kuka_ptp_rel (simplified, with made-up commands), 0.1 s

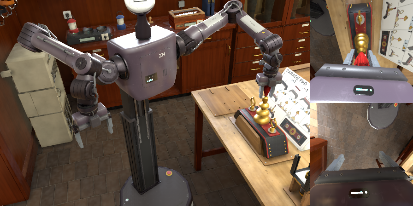R joints 28 136 -15 134 -73 41 122, 284 -394 408, 0 0 -100, 0 100 0, 110. L joints -21 113 8 102 -71 18 78, 413 470 272, 0 0 -100, 54 84 0, 41. Torso joints 836. Base. Camera 1049 -622 1061, -69 45 -57, 59 81 -7

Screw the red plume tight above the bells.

L: PTP_REL {A1 0.17, A2 0.37, A3 -0.53, A4 0.05, A5 0.48, A6 0.24, A7 6.48}
